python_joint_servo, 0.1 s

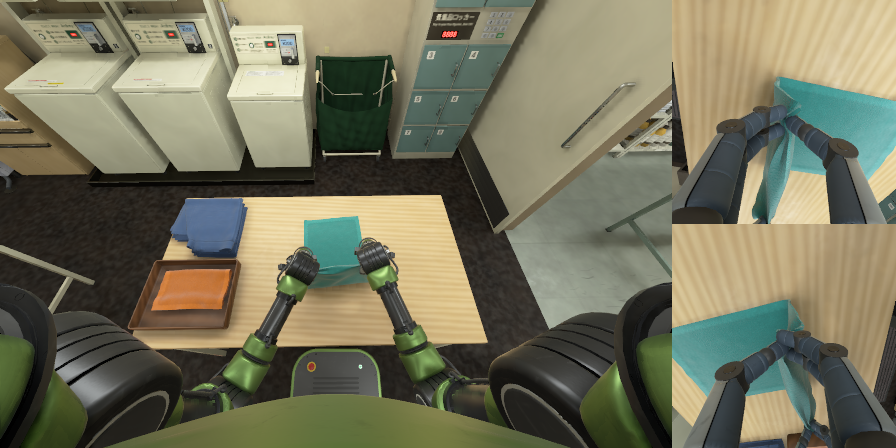R joints -22 -10 110 -18 -64 -151, 460 -107 953, 0 0 -100, -100 7 0, 0, tips 0 -3 144, 12 1 145, -12 9 146. L joints -26 -12 110 -25 -65 -139, 435 103 938, 0 -1 -100, 98 19 0, 0, tips 0 10 146, 12 -5 147, -12 -6 147. Torso joints 789. Base. Head 0 57. Camera 123 0 1781, 53 0 -85, 0 -100 0
right.servo_j([-0.382, -0.169, 1.924, -0.319, -1.120, -2.643])
right.gripper.move(0.000)
right.move_thumb(0.000, -0.003, 0.144)
right.move_index(0.012, 0.001, 0.145)
right.move_middle(-0.012, 0.009, 0.146)
left.servo_j([-0.446, -0.217, 1.919, -0.432, -1.134, -2.435])
left.gripper.move(0.000)
left.move_thumb(0.000, 0.010, 0.146)
left.move_index(0.012, -0.005, 0.147)
left.move_middle(-0.012, -0.006, 0.147)
torso.move(0.789)
base.move(0.000, 0.000, 0.000)
head.move(-0.002, 0.999)

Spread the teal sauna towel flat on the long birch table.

right.servo_j([-0.363, -0.121, 1.821, -0.316, -1.060, -2.642])
right.move_thumb(0.000, 0.016, 0.132)
right.move_index(0.012, -0.012, 0.138)
right.move_middle(-0.012, -0.007, 0.138)
left.servo_j([-0.417, -0.177, 1.834, -0.428, -1.079, -2.441])
left.move_thumb(0.000, -0.014, 0.133)
left.move_index(0.012, 0.012, 0.138)
left.move_middle(-0.012, 0.012, 0.138)
